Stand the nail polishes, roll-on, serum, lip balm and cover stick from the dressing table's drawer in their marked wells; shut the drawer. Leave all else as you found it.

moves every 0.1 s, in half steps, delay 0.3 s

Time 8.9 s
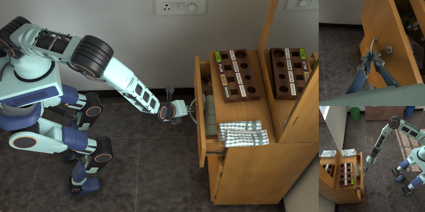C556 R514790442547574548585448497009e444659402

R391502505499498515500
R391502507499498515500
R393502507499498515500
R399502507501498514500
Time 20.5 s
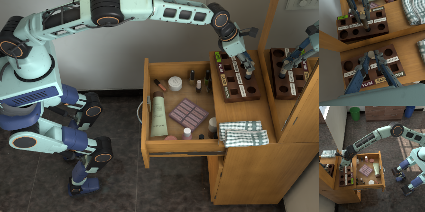C556 R573735456553585499498500400020e455648440

R500514500
R500512500
R500512500
R498512500
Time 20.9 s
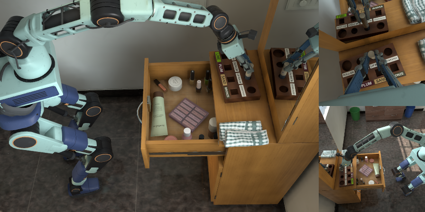C556 R573737456553585499498500400020e455649439

R498512500
R500510500
R500510500
hold
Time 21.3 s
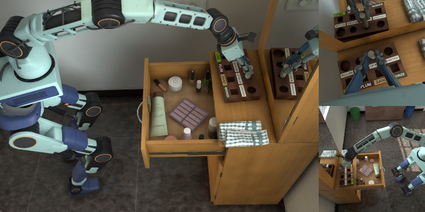C556 R573740456553585499498500400020e456650439

hold
R500504500500500500512
R500502500
R500500500
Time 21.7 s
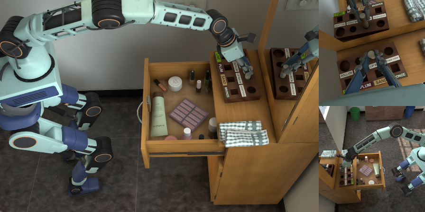C556 R573741456553584499498500400020e456650439

hold
hold
hold
hold
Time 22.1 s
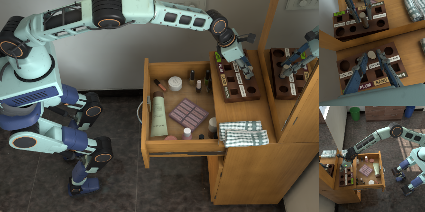C556 R573741456553585499498500400032e456650439

hold
R482488502
R463478500500502500500
R451472492500510500500
R447478483500520502500
R452488478498530502500
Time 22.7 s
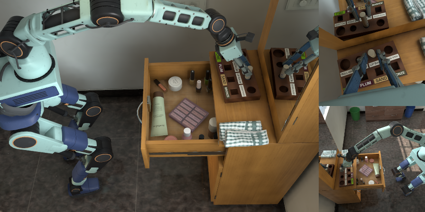C556 R570739456554584499498500400032e455648439

R463500473498536502500
R469508472498538502500
R471506469498538500500
R469504470498540500500
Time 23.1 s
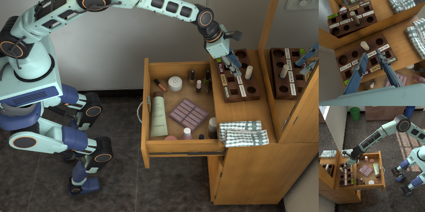C556 R560735453552585490481501402032e448635442

R469506472500540502500
R469508472500538502500e497500535
R469508470498538500500e500502537
R469504472498538500500
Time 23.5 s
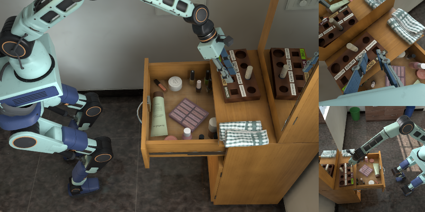C556 R553737446547585476454501411032e447632451

R469506470498540502500
R464508467498540502500
R460510466498538500500
R462510465498538500500
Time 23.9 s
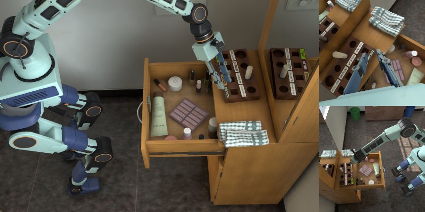C556 R547738440538585464430501428032e446632457

R465512469500538500500
R470514474500538502500
R475512477500538502500
R477514480498538500500e518526490
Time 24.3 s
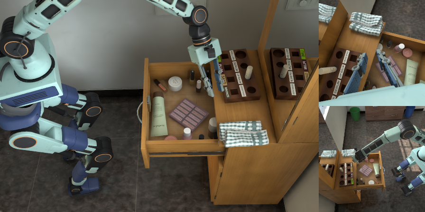C556 R539741433526585455413501452032e447633460

R480516482498538500500
R482520483500538502500e521536483
R484522485500538502497e522542481
R485530479500536500500e524544476
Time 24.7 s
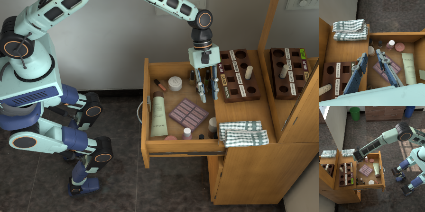C556 R533744428512585449402501479032e450637460

R483540471500530500500e522542471
R486554452500518500500e519538465
R489562439
R493550448
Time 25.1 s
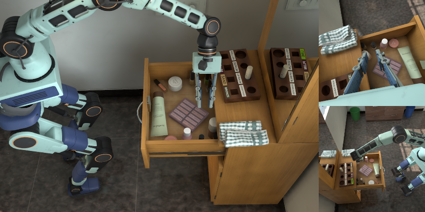C556 R530749424497586449400500506029e455646456

R495532468
R497514486
hold
hold
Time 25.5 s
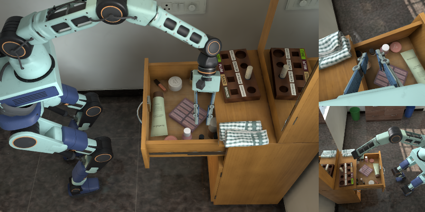C556 R527761412494586449401500511029e458653449

hold
hold
R500520490
R500542482
R499558478
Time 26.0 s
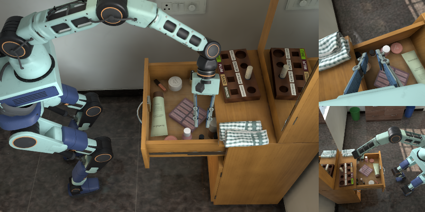C556 R527762411494586449401500511029e458654448

R500558482
R499550484
R500536490
R499516496
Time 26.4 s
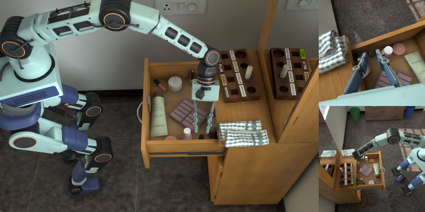C556 R527769408494586449401500511029e460659446

hold
hold
R500500500
hold
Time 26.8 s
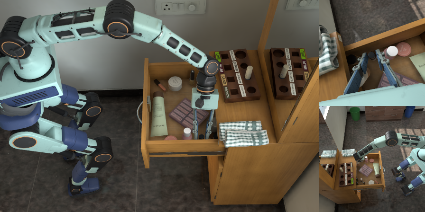C556 R527777406494586449401500511029e461665445

R500500500500500500482
hold
hold
hold
hold
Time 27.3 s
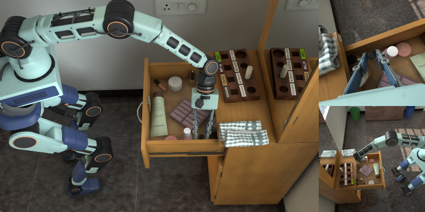C556 R527777406494586449401500511026e461665445

hold
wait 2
R500480500
R500456500
R500424500
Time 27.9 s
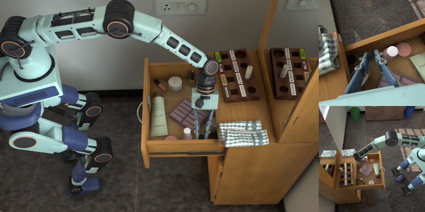C556 R527777406494586449401500511019e461665445

R500404500
R503390503
R506396509500498502500
R514418519500486502500
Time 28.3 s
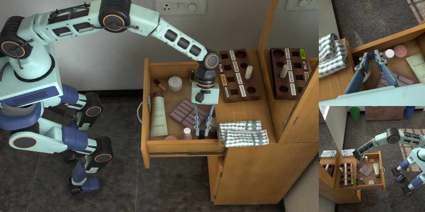C556 R527766406495586449401500511019e459658445

R523440532500472500500
R530456543500464500500
R532464546498464500500
R533468548500464500500
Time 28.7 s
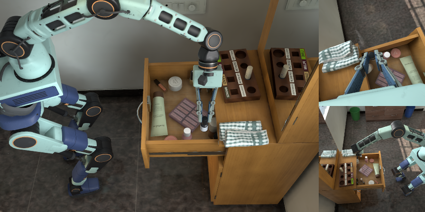C556 R529745409498586449400500503019e454645445

R533472548502462500500
R535474548502462500500
R535478550500462500500e489484515
R536482552500462500500
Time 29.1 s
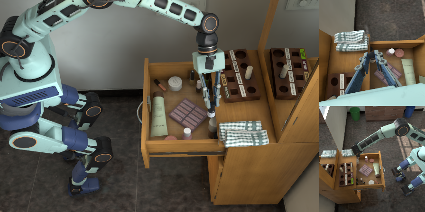C556 R536737419512586450403500476019e450638448

R536484552500462500500
R538486551502462500500
R539490555502462500500
R539494555502462500500
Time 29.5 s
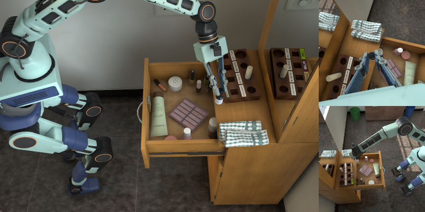C556 R543733430526586455414499449019e448634451

R539498557502462500500
R539500557502462498500
R539500555502462498500
R539500555500462500500
